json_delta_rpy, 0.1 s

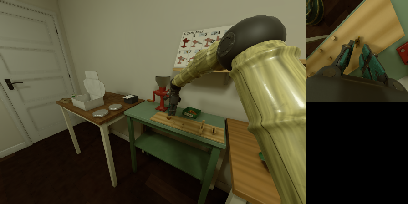R 872 -81 919, 0 7 -100, 99 11 1, 25. Camera 143 8 1284, 93 7 -36, 8 -100 0

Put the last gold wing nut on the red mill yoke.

{"arm": {"position": {"x": -0.5, "y": 0.7, "z": -1.5}, "rotation": {"roll": -1.1, "pitch": 0.0, "yaw": 0.1}}}
